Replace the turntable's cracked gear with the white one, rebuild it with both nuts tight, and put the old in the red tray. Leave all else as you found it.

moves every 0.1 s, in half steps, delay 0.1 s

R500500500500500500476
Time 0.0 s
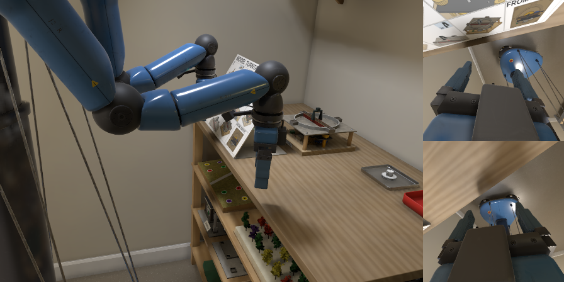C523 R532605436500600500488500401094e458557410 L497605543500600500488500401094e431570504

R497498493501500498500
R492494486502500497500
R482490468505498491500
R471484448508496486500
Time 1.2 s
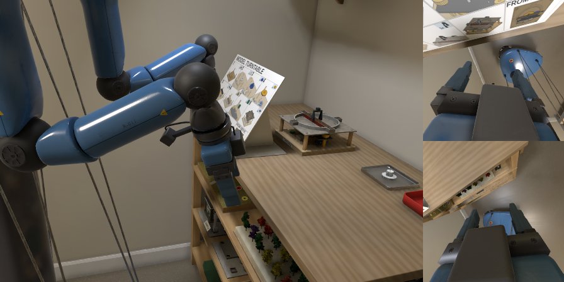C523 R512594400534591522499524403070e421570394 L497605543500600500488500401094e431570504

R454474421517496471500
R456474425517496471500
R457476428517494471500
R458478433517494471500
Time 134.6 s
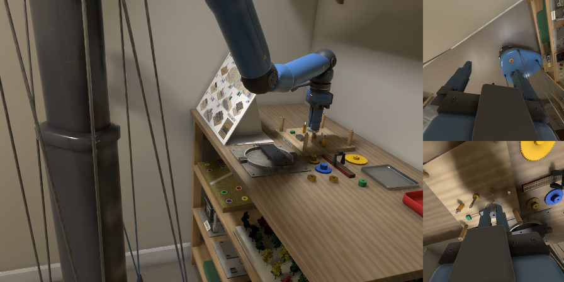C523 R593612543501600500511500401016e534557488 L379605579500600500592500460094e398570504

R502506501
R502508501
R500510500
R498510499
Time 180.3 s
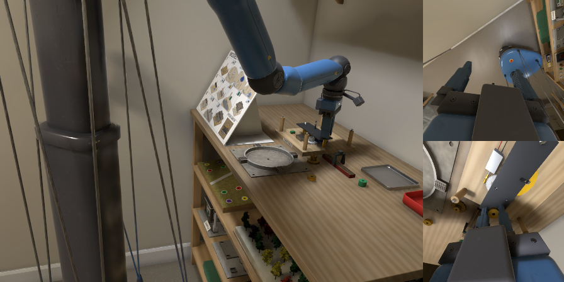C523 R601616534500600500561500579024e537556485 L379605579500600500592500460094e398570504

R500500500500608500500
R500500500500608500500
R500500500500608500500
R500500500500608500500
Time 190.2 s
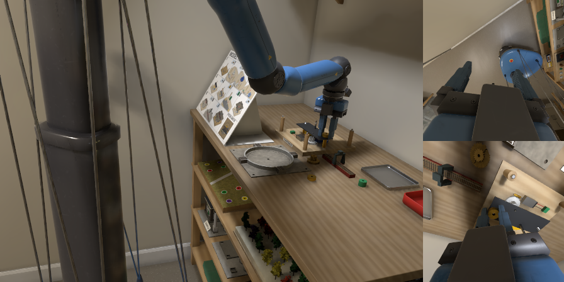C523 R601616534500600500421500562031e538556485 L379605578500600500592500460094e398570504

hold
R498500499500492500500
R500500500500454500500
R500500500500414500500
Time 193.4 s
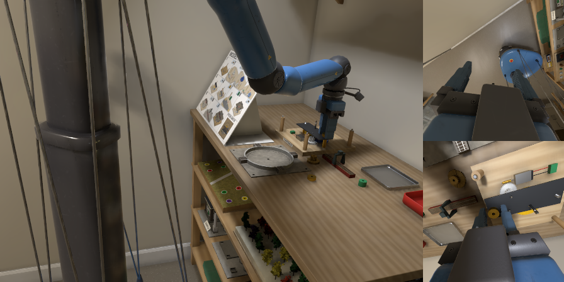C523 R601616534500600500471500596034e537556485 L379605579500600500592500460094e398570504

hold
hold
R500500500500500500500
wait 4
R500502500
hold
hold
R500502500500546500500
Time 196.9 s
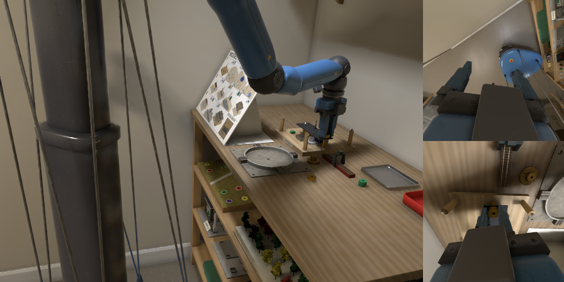C523 R601616534500600500409500460024e537556486 L379605579500600500592500460094e398570504

hold
hold
hold
R498502499500534500500
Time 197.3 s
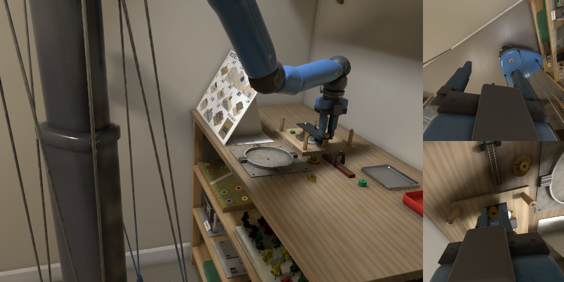C523 R601616534500600500403500476023e538555486 L379605578500600500592500460094e398570504

R498502499500564500500
R498502499500574500500
R498502499500574500500
R498502499500574500500
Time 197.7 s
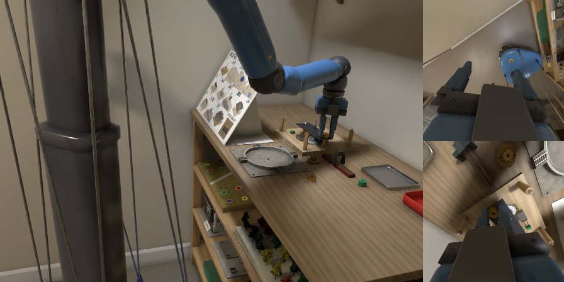C523 R601616534500600500402500520024e538556486 L379605579500600500592500460094e398570504

R498502499500572500500
R500500500500546500500
hold
hold
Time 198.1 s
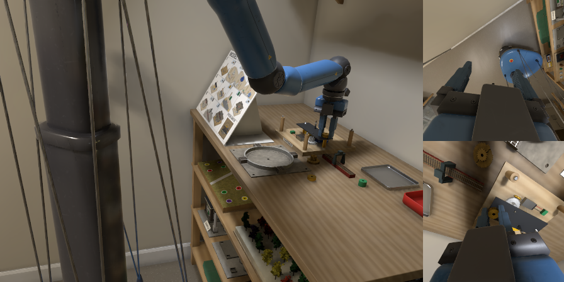C523 R601616534500600500418500557024e538556486 L379605578500600500592500460094e398570504

R500500500500500500515
hold
hold
hold
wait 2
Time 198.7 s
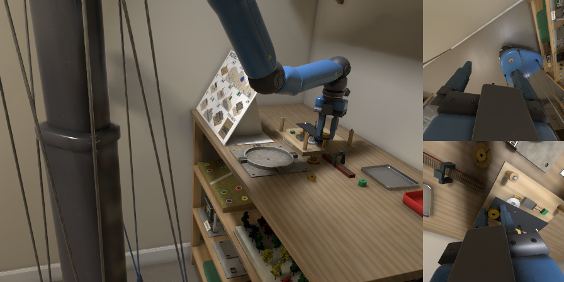C523 R601616534500600500418500557038e538556486 L379605579500600500592500460094e398570504

R500498500
R500488500
R500474500
R500458500
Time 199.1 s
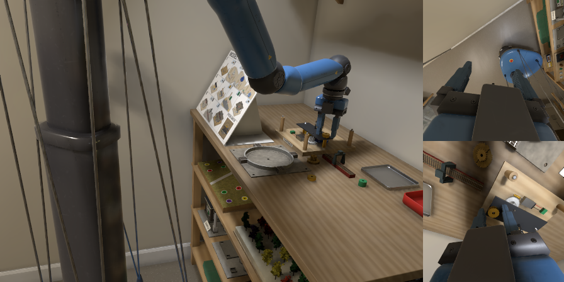C523 R601615534500600500418500557038e538556486 L379605579500600500592500460094e398570504

R498448496
R493456486500494500500
R487474473500484500500
R483486460500474500500
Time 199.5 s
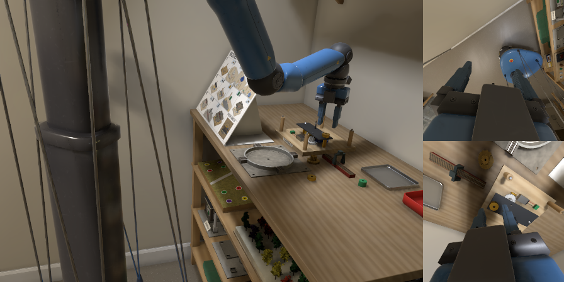C523 R600605532500600500416500554038e537556485 L379605579500600500592500460094e398570504

R479494451500468500500
R477498447499464502500
R474500443499462502500
R474500443500464500500
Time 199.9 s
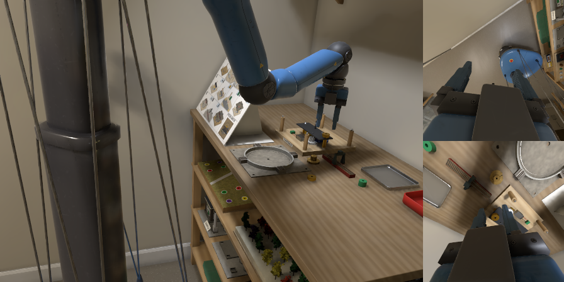C523 R596604521500600500405500532038e531561478 L379605578500600500592500460094e398570504

R474500443500464500500
R474500443500464500500
R474500443499464502500
R474502443499462502500
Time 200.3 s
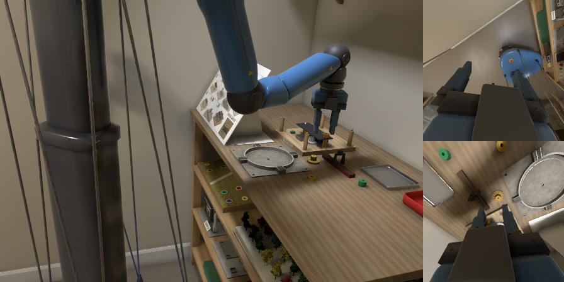C523 R591604510500600501400500508038e524565471 L379605579500600500592500460094e398570504

R477504447500462500500
R479506451500464500500
R480508454500464500500
R480510457499464502500
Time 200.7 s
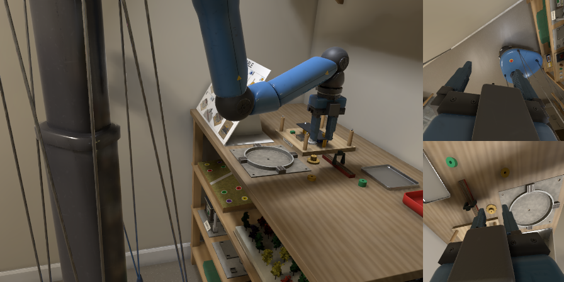C523 R585605497500600501403500476038e516568465 L379605579500600500592500460094e398570504

R483512460497464501500
R485514464498464499500
R484518466500466500500
R483532463500480500500
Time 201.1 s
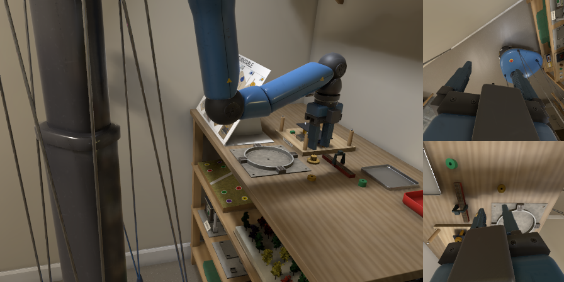C523 R581608488500600500413500450038e510569461 L379605579500600500592500460094e398570504

R483544460
R484548469
R492544483
R497534493
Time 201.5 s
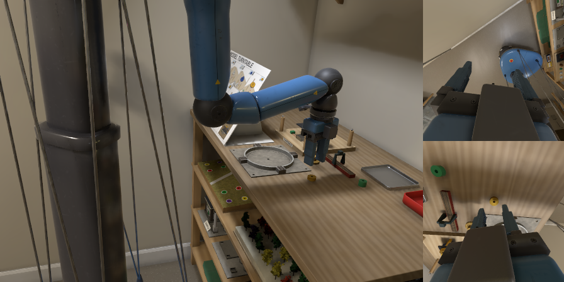C523 R577617481500600500416500445038e503570457 L379605578500600500592500460094e398570504

R499522497
hold
hold
hold
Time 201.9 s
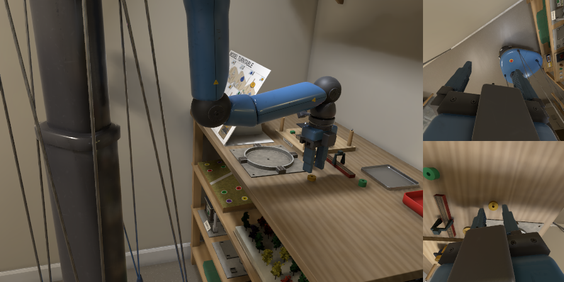C523 R577621480500600500416500446038e501570457 L379605579500600500592500460094e398570504

hold
R500510500
R500520500
R500530500
R501534498500498500500
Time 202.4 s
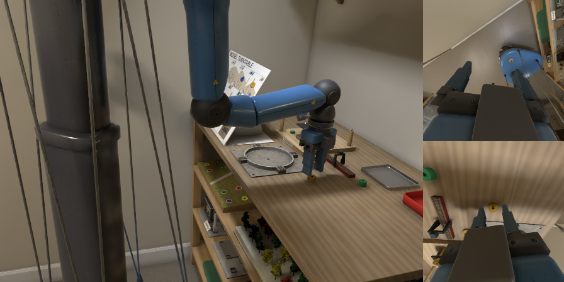C523 R577624480500600500416500446038e501570457 L379605579500600500592500460094e398570504

R501526498
R500516500
hold
hold
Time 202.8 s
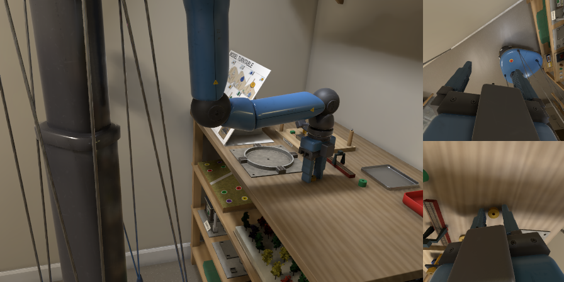C523 R578630480500600500417500445038e501570457 L379605579500600500592500460094e398570504

R500500500500500500462
hold
hold
hold
hold
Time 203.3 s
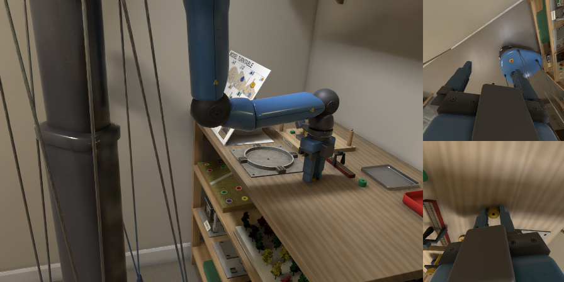C523 R577630480500600500417500445025e501570457 L379605579500600500592500460094e398570504

hold
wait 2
R500486500
R501470503
R503446514
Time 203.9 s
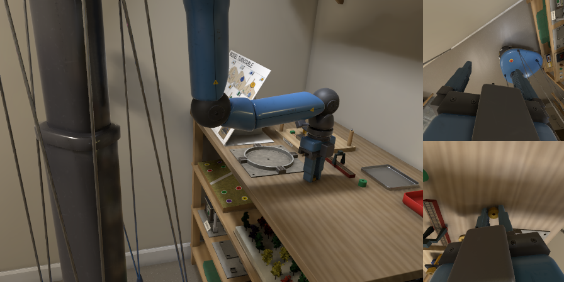C523 R578629480500600500417500445024e501570457 L379605579500600500592500460094e398570504

R505426529
R508426548500496500500
R511436564500488500500
R513452572500458500500
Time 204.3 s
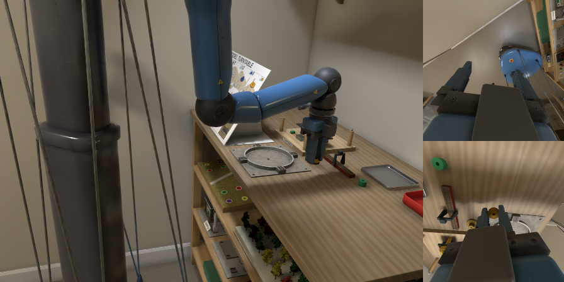C523 R579615487500600500417500444024e505570459 L379605578500600500592500460094e398570504

R514466575502428501500
R515476581502414501500
R516480591500412500500
R518486599500414500500
